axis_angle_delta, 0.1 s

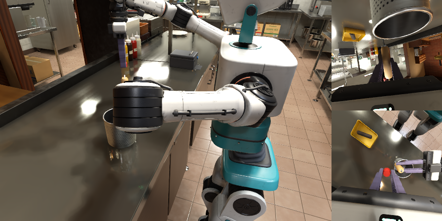R 533 -60 311, -1 1 -100, -39 92 1, 28. L 505 -3 216, 60 -76 -25, 78 62 0, 26. Base. Camera 147 754 620, 20 -83 -52, -97 -24 2

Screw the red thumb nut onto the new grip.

right position: 1.8 1.2 0.0; rotation: -0.01 -0.10 0.99 7.0; gripper: 0.0
left position: 0.0 0.0 -0.8; rotation: 0.57 0.82 -0.01 0.6; gripper: 0.0
base: 0.0 0.0 0.0
